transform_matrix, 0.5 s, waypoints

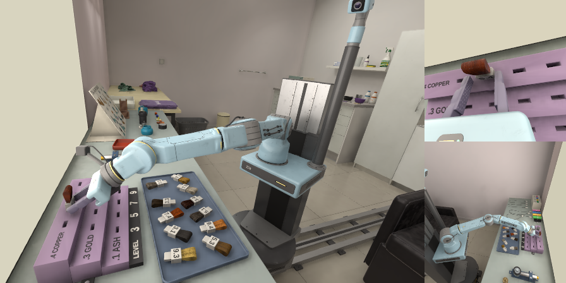R 912 -66 866, 78 -30 -55, -37 -93 -1, 41. Base. Camera 983 475 1215, -66 -66 -35, -73 68 9
matrix: 0.511 -0.371 0.775 0.912 -0.216 -0.928 -0.302 -0.066 0.832 -0.013 -0.555 0.866; gripper: 0.041
base: 0.000 0.000 0.000

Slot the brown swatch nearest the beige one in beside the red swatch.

matrix: 0.878 -0.276 0.392 0.788 -0.196 -0.953 -0.233 -0.026 0.438 0.128 -0.890 0.879; gripper: 0.037
